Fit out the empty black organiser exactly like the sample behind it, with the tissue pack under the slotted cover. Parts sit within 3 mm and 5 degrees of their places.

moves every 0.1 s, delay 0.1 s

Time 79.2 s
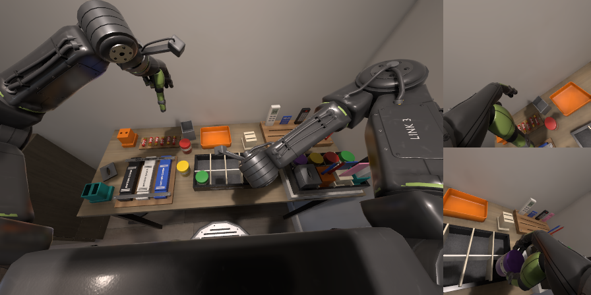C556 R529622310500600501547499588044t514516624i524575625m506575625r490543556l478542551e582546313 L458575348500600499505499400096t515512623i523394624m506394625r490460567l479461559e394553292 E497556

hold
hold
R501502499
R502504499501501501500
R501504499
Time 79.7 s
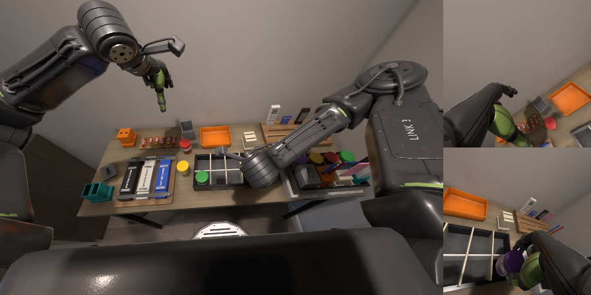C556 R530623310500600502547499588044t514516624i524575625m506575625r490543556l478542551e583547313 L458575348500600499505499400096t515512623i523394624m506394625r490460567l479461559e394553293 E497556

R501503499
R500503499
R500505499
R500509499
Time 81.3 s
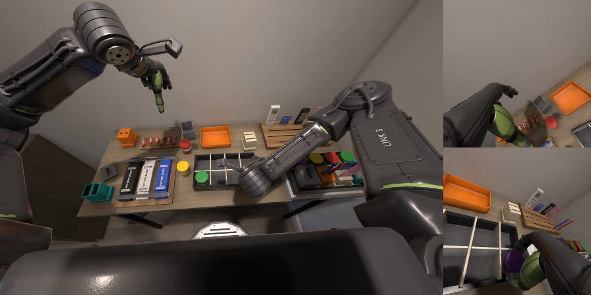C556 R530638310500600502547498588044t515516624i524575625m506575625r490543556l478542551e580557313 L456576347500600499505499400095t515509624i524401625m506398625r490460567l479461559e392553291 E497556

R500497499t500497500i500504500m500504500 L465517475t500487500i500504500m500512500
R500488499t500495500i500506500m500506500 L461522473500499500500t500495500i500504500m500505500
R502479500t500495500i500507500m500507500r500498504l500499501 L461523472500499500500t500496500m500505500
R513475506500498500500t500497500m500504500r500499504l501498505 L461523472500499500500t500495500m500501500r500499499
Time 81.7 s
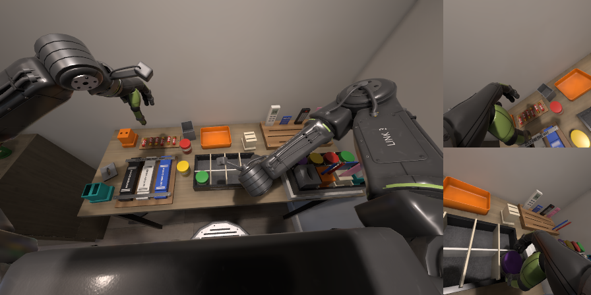C556 R530635310500600502547498588053t514512625i524580626m506580626r490543556l478542551e581556313 L441584337500600499506499400070t515496624i524411625m506410625r490460567l479461559e380557277 E497556

R525473514500495500500t501500500i500502500r500498507l500498504e538468483 L462522473500498500500t500489500i500505500m500504500r500500498l500499498
R534474519500494500500l501498506 L463522473t500497500i500502500m500502500r500500499l500499500
R540475522499493500500r500499505e561479459 L463522472t500503500i500499500m500501500l500500501
R541475523499493500500r500500502l501500504e562493450 L462522472500499500500r500500501
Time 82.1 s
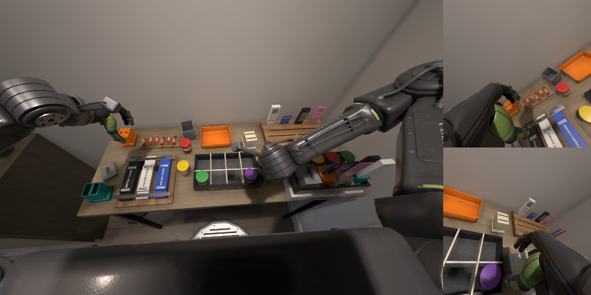C556 R540624316500600502542498591057t515510625i524583626m506583626r490540563l478539555e596543306 L425592327500600500508499400059t515488624i524415625m506413625r490460565l478461558e369557252 E497556

R541476524500493499500r500500502l500500502e556499447 L461523473
R541476524500492499500 L460523473500499500500
R541476524500492499500 L460522473500498500500
R540476523500493499500 L460522473
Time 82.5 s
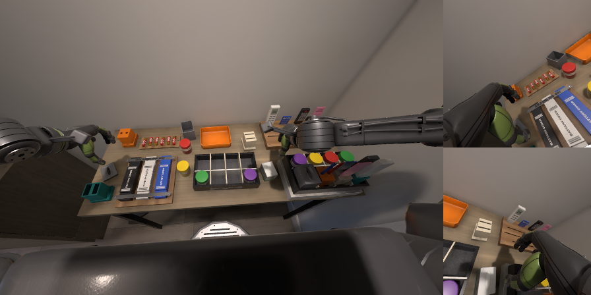C556 R559613328500600501530500595057t515511625i524583626m506583626r490540566l478539559e620542283 L405605314500600499510499400066t515494624i524413625m506413625r490460566l478461560e367548227 E497556

R537479521499493499500 L461522473500499500500e510481465
R528489516499494499500 L462522473e510484470
R518499511 L463523474501499500500
R509502505 L466528478
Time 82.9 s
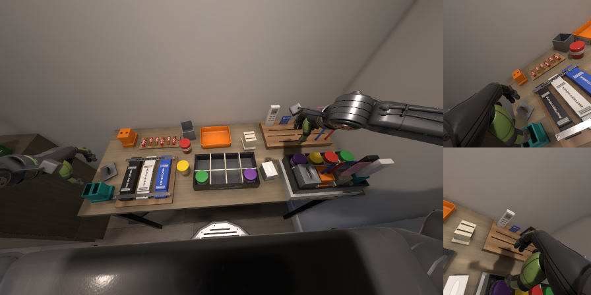C555 R574606337500600500521500598057t515511625i524583626m506583626r490540566l478539559e629543267 L387615302501600500512499401066t515494624i524412625m506413625r490460566l478461560e370539211 E497556

R503501501501499500500 L473533482500499500500
L484531489
L495525496
L500513500
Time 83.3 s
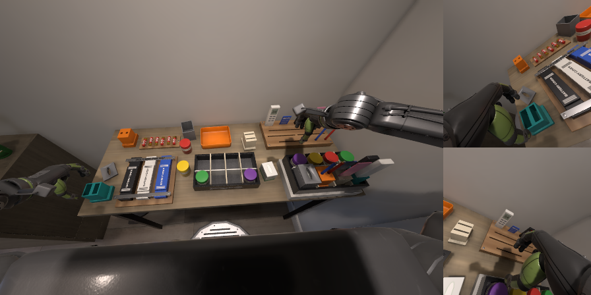C555 R575606337500600500520500598057t515511625i524583626m506583626r490540566l478539559e630544265 L378629296501600500513500401066t515494624i524412625m506413625r490460566l478461560e372537208 E497556

hold
hold
hold
hold
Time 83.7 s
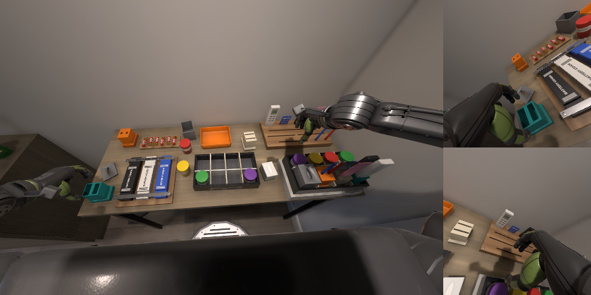C556 R575606337500600500520500598057t515511625i524583626m506583626r490540566l478539559e630544265 L378631296501600500513500401066t515494624i524412625m506413625r490460566l478461560e371539210 E497556

hold
L501499500
L501499501
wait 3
L503509501
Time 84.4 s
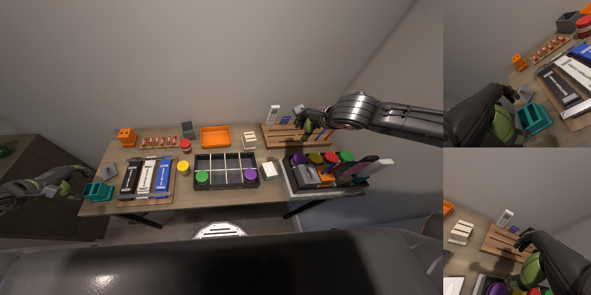C556 R575606337500600500520500598057t515511625i524583626m506583626r490540566l478539559e630544265 L378631296501600500513500401066t515494624i524412625m506413625r490460566l478461560e371539210 E497556

L505519502
L504521502
L501518501499500501500
L500511500
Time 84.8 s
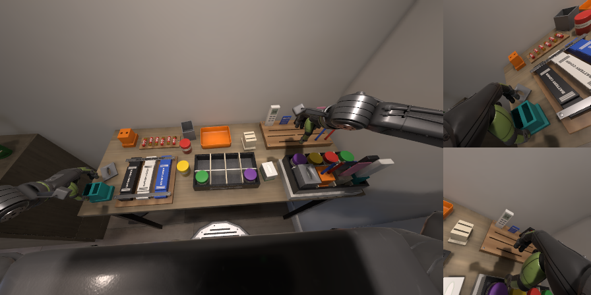C556 R575606337500600500520500598057t515511625i524583626m506583626r490540566l478539559e630544265 L379638297501600500513500401066t515494624i524412625m506413625r490460566l478461560e369543213 E497556

hold
hold
hold
Lt500495500i500505500m500505500
hold
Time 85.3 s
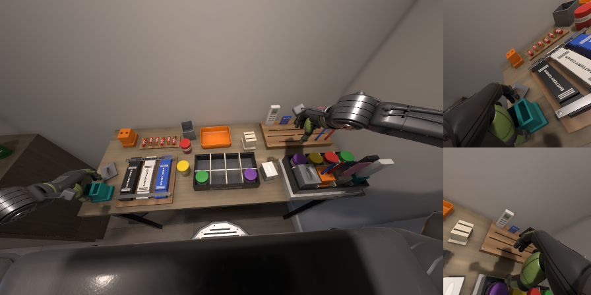C556 R575606337500600500520499598057t515511625i524583626m506583626r490540566l478539559e630544265 L379641297500600499513499401066t515494624i524412625m506413625r490460566l478461560e369545214 E497556

Lt500495500i500505500m500505500
Lt500495500i500505500m500505500
Li500505500m500505500
Lt500496500i500505500m500505500
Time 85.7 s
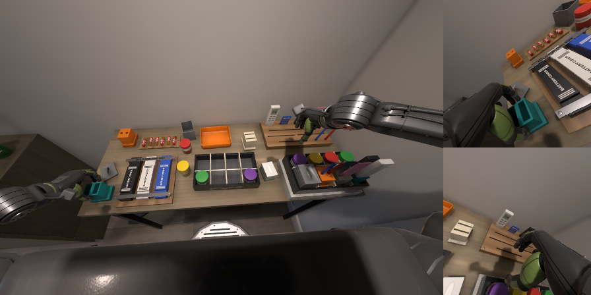C556 R575606337500600500520500598057t515511625i524583626m506583626r490540566l478539559e630544265 L379641297500600499513499401055t515489624i524418625m506419625r490460566l478461560e369545214 E497556

Lt500496500i500505500m500505500
Lt500496500i500505500m500505500
Lt499500500i500501500m500501500
Lt500492499i499503500m500503499r500500499l501500499
Lt501483498i499506499m500507498r500500497l501500497
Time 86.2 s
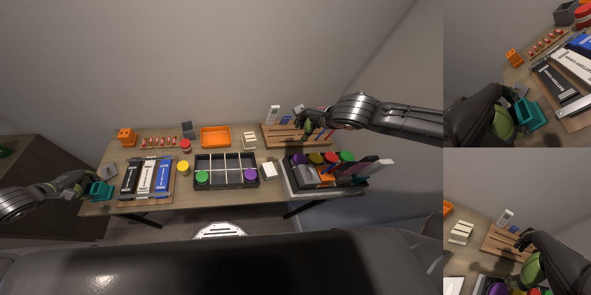C556 R575606337500600500520500598057t515511625i524583626m506583626r490540566l478539559e630544265 L379641297500600499513499401048t515487625i524424626m506424626r490460566l478461560e369545214 E497556

Lt502477496i499510498m500510497
L501494499r500500497l501500497
L501484499t502477496i499512498m500512497r500500497l501500497
L501472500r500500497
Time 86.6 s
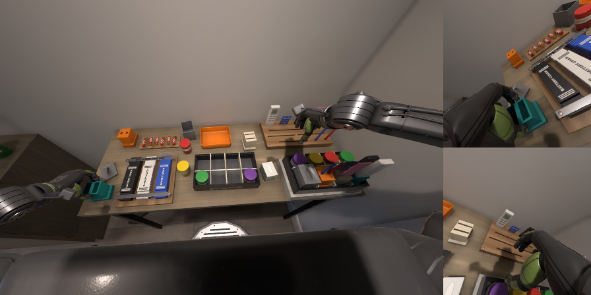C556 R575606337500600500520500598057t515511625i524583626m506583626r490540566l478539559e630544265 L379639297500600499513499401045t515484624i524424625m506424625r490460563l479461557e369545214 E497556

L503461501500502500500r500500497l500500498
L508454504500504500500t501477495r500500497l500500498e507482487
L515452509501507500500
L523456515501511500500r500499498l500499498
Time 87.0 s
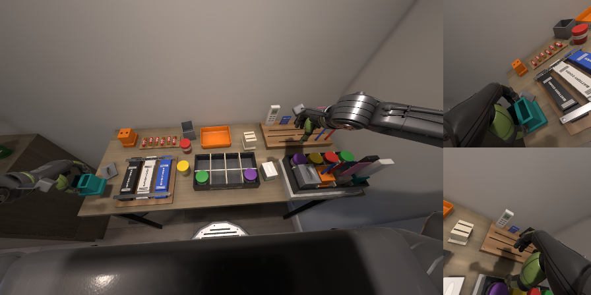C555 R575606337500600500520499598057t515511625i524583626m506583626r490540566l478539559e630544265 L381622298500600499508499400044t515484625i524425625m506425625r491461559l479461554e372537209 E497556

L530466520500515500500
L535478524500517499500
L537487525500518500500r499499499l500499499
L537495525500518500500
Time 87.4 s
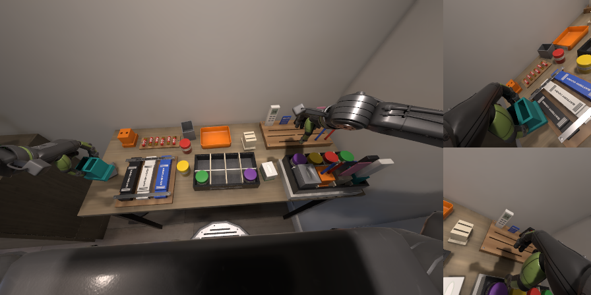C555 R575606337500600500520499598057t515511625i524583626m506583626r490540566l478539559e630544265 L393609306500600500488500401044t515484624i524425625m506425625r491460558l479460552e370537212 E497556

L538500525500518500500
L539502523500519500500r500499499l500499499
L538502520501519500500
L538502518501518499500
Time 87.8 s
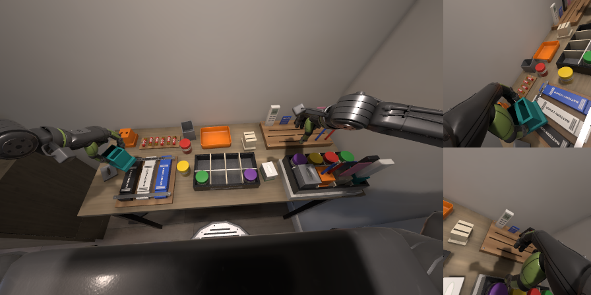C556 R575606337500600500520500598057t515511625i524583626m506583626r490540566l478539559e630544265 L412609318500600499457499410044t515484624i524425625m506425625r490459557l478459551e367548228 E497556

L539502516501518499500r500498499
L540502514501518500500
L541502511500518500500
L540501508500518500500e509517536
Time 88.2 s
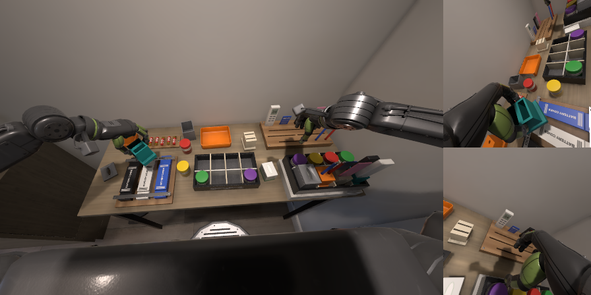C556 R575606337500600500520500598057t515511625i524583626m506583626r490540566l478539559e630544265 L430611325500600500434500425044t515484624i524425625m506425625r490457556l478458551e367559244 E497556

L541501506501518500500e511515535
L542502504501518500500e514515536
L542503501500519500500
L542502499501519500500
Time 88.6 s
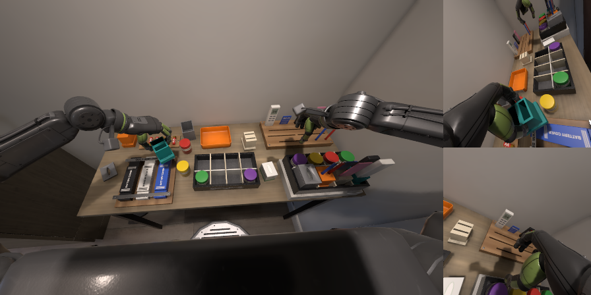C556 R575606337500600500520500598057t515511625i524583626m506583626r490540566l478539559e630544265 L448612327500600500415500447044t515484624i524425625m506425625r490457556l478458551e372566260 E497556

L542502498501518500500
L542503498500518501500
L543502498500518500500
L541502497501517500500
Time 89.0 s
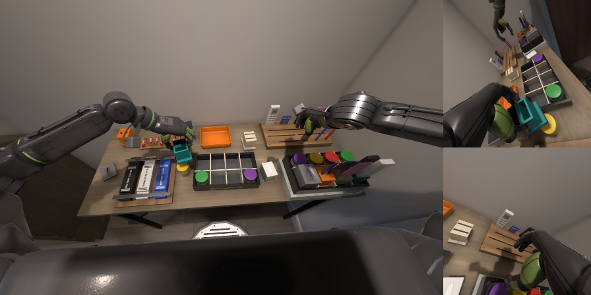C556 R575606337500600500520500598057t515511625i524583626m506583626r490540566l478539559e630544265 L467613327499600501404500473044t515484624i524425625m506425625r490457556l478458551e382572275 E497556

L537504497501516500500
L528508498500513500500
L515513498500507500500
L504513498
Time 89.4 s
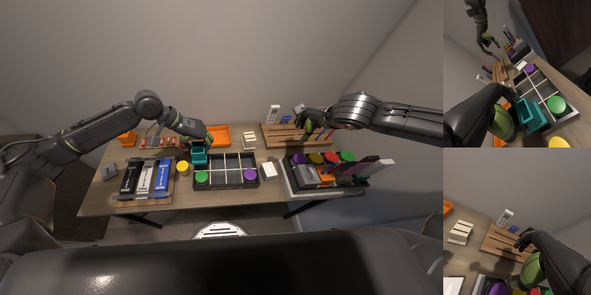C556 R575606337500600500520500598057t515511625i524583626m506583626r490540566l478539559e629544264 L480616326500600501400500493044t515484624i524425625m506425625r490457556l478458551e393577286 E497556

hold
L498500499
hold
hold
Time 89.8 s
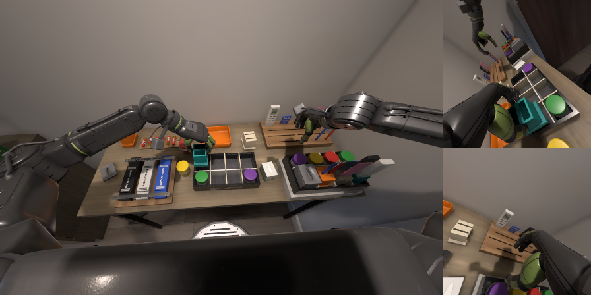C556 R575606337500600500520500598057t515511625i524583626m506583626r490540566l478539559e630544264 L482619326500600501400500495044t515484624i524425625m506425625r490457556l478458551e394579287 E497556

L500502498499500499500e500499500
L500506497498501499500e501500500
L500507497
L500506496498500500500
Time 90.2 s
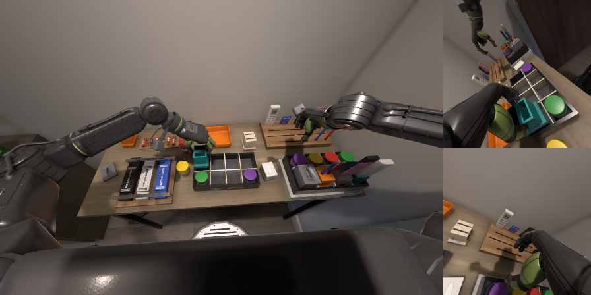C556 R575607337500600500520500598057t515511625i524583626m506583626r490540566l478539559e629544264 L482622325500600499400500496044t515484624i524425625m506425625r490457556l478458551e394579286 E497556

L500504497499500500500
L500503498t503477495
L499504499
L499505499
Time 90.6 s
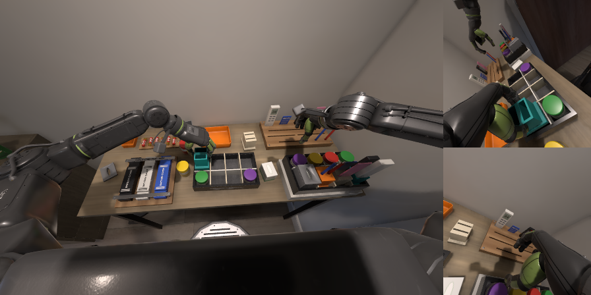C556 R575607337500600500520500598057t515511625i524583626m506583626r490540566l478539559e629544264 L482624324500600498400500496044t515484624i524425625m506425625r490457556l478458551e394580286 E497556

L499503499
hold
hold
hold
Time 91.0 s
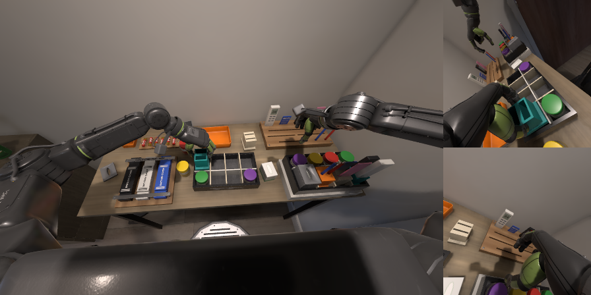C556 R575607337500600500520500598057t515511625i524583626m506583626r490540566l478539559e629544264 L482626324500600498400500496044t516484624i524425625m506425625r490457556l478458551e394581286 E497556

hold
Lt500477495i500511498m499511497
hold
L498499499
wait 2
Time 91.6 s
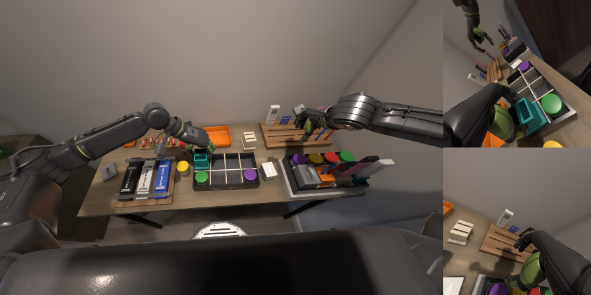C556 R575607337500600500520500598057t515511625i524583626m506583626r490540566l478539559e629544264 L482626324500600498400500496044t515484624i524425625m506425625r490457556l478458551e394581286 E497556

hold
L500504498
L500510498
L500516499
L499520499
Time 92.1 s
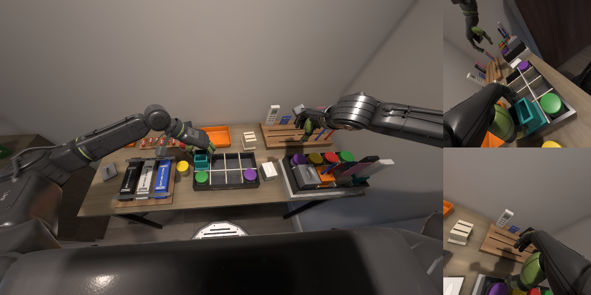C556 R575607337500600500520500598057t515511625i524583626m506583626r490540566l478539559e629544264 L482628324501600498400500496044t515484624i524425625m506424625r490457556l478458551e394582285 E497556

L499519499
L499515499
L499507499
hold
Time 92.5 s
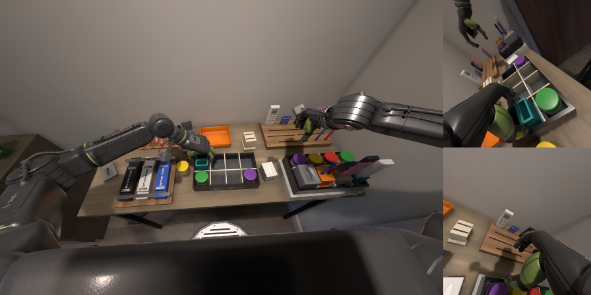C556 R575607337500600500520500598057t515511625i524583626m506583626r490540566l478539559e629544264 L482636324500600498400500496044t515484624i524425625m506424625r490457556l478458551e395586284 E497556

L499499499
hold
Lt502483497i499509499m500509498
Lt501494500i500503500m500503500
Lt500501500i500499500m500499500
L499498499t500503500i500497500m500497500
L499497499t500504500i500495500m500495500
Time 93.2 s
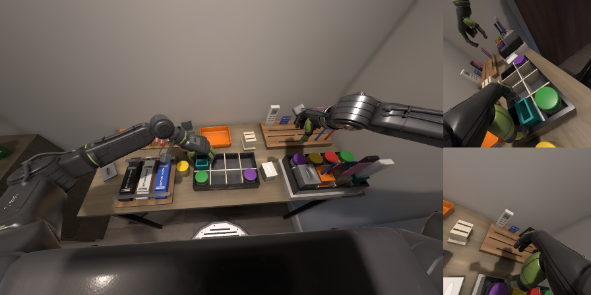C556 R575607337500600500520500598057t515511625i524583626m506583626r490540566l478539559e629544265 L482637324501600498400500496048t515486625i524423626m506423626r490457556l478458551e395586284 E497556

L499489499t500514499i500484499m500484499r500502504l500502504
L499480501t500512500i500487500m500487500l500501503
L494478511500499500500t500508500i499491500r500502507l501502506
L488482524500497500500t500501500m500498500r500500504l500500503
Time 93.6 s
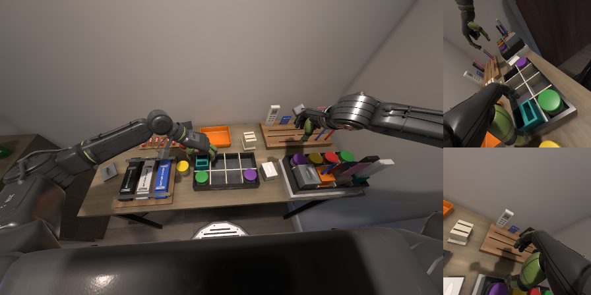C556 R575607337500600500520500598057t515511625i524583626m506583626r490540566l478539559e629544265 L482631325500600499400500496074t515498624i524409625m506409625r490459559l478460554e395584285 E497556

L483489536500495500500r500500503l500500503
L479494543500494500500r500500502l500500502
L478495546501494500500r500500502e509492513
L478495547501494500500r500500502e512491515
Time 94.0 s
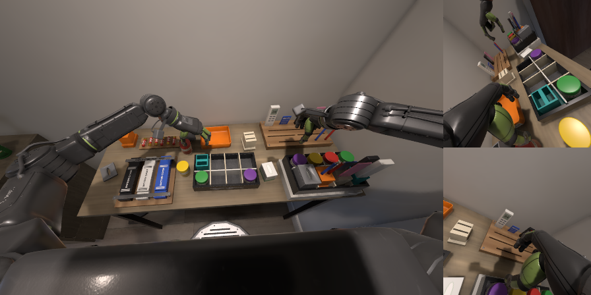C556 R575607337500600500520500598057t515511625i524583626m506583626r490540566l478539559e629544265 L475628340500600498401500489074t515498624i524408626m506408625r490459563l478460557e397581288 E497556

L478496546501493501500r500500502l501500501
L478496546501493501500
L478497545501494500500r500501501
L480499541501495500500l500501501
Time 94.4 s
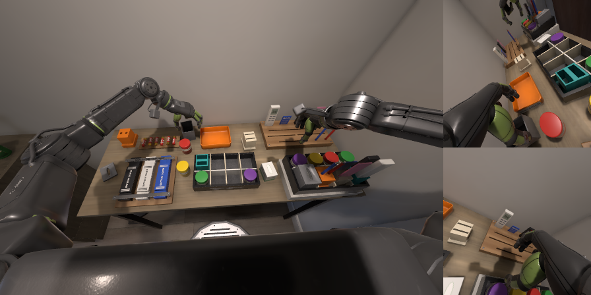C556 R575606337500600500520500598057t515511625i524583626m506583626r490540566l478539559e630544264 L465626363500600498402500479074t515498624i524408626m506408625r490459566l479460559e404577295 E497556

L487508526501496501500
L494515510
L497512501
hold
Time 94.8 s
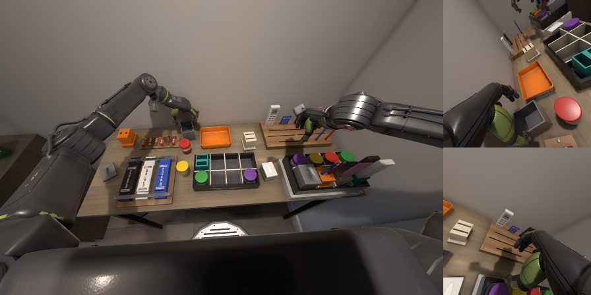C556 R575606336500600500520500598057t515511625i524583626m506583626r490540566l478539559e629544264 L460630373500600499403500474074t515498624i523408626m506408625r490460566l479461560e412577300 E497556

hold
hold
L500510499
L500520499500499499500
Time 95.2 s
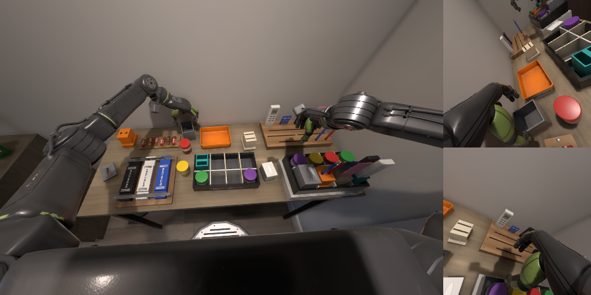C556 R575606337500600500520500598057t515511625i524583626m506583626r490540566l478539559e630544264 L460631373500600499403500474074t515498624i523408626m506408625r490460566l479461560e412577300 E497556

L500522499
L499518499
L499510499
hold
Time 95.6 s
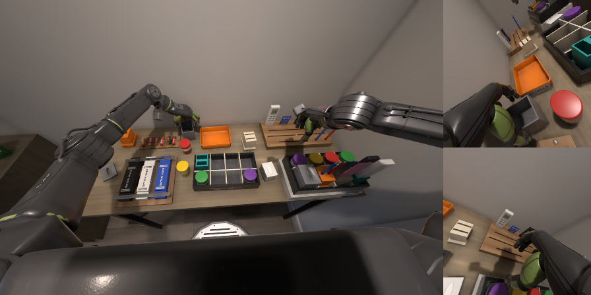C556 R575606337500600500520500598057t515511625i524583626m506583626r490540566l478539559e630544264 L461640373501600499404500474074t515498624i523408626m506408625r490460566l479461560e415581299 E497556

hold
L499499498t500495500i500504500m500505500
hold
Lt500495500i500504500m500505500
Lt500495500i500504500m500505500
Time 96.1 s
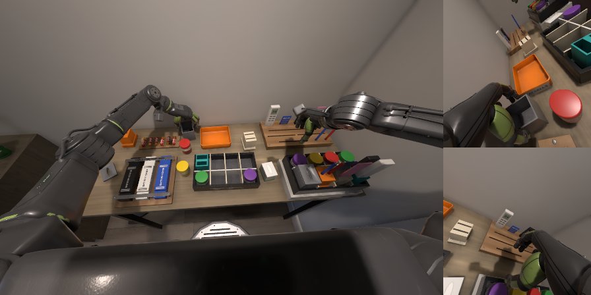C556 R575606337500600500520500598057t515511625i524583626m506583626r490540566l478539559e630544264 L461641373501600499404500474066t515494624i523412626m506413625r490460566l479461560e415582299 E497556

Lt500495500i500504500m500505500
Li500504500m500505500
Lt500495500i500504500m500505500
Lt500501500i500504500m500502500
Lt500501500i500505500m500500499
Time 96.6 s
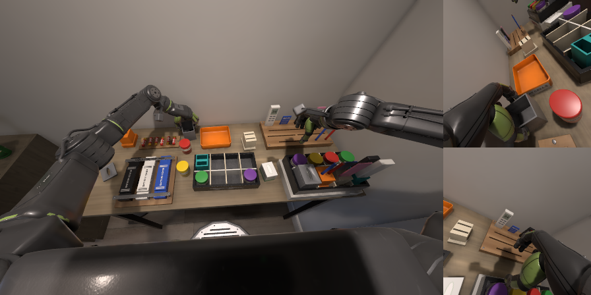C556 R575606337500600500520500598057t515511625i524583626m506583626r490540566l478539559e630544264 L461641373501600499404500474056t515489624i523417626m506418626r490460566l479461560e415582299 E497556

hold
Lt500497500i500501500m500502500
Lt500489500i500503500m500505500r500500498l500499498
Lt501482498i500506499m500508499r500500497l501500497
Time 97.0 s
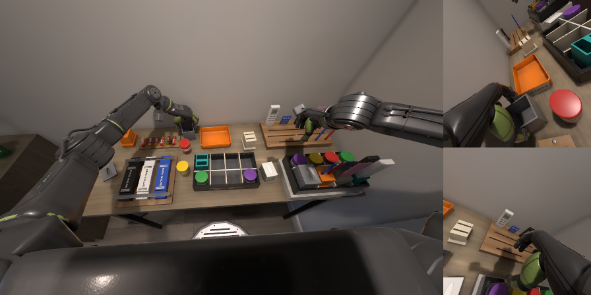C556 R575606337500600500520500598057t515511625i524583626m506583626r490540566l478539559e629544264 L461640373501600499404500474056t515490624i524420626m506419625r490460566l479461560e415582299 E497556

Lt501481498i499508499m500508498l501499497
L500497499t501481498i499509499m500510498r500500497l501499497
L500490499i499510499r500500497
L500480498r500500497l500500498e494489503
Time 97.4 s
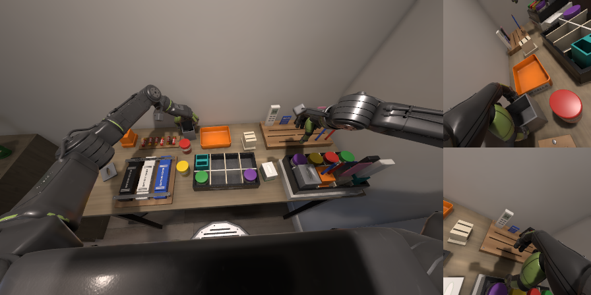C556 R575606337500600500520500598057t515511625i524583626m506583626r490540566l478539559e630544264 L461640373501600499404500474053t515488625i523420626m506420625r490460562l479460556e415582299 E497556

L502469497r500500497l500500498
L507461494500501500500
L515458489500502500500r500499497l500499498
L523461483500502500500
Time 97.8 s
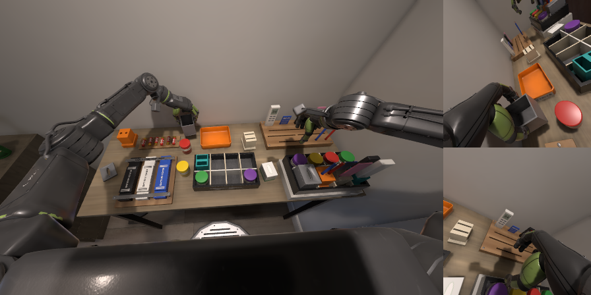C556 R575606337500600500520500598057t515511625i524583626m506583626r490540566l478539559e630544264 L463626372500600499403500475053t515488625i524420626m506420625r491460559l479460553e411576299 E497556

L531470478500503499500
L537481474499504499500r499499499l500499498
L540491472499504500500
L541497472500504500500e507500504
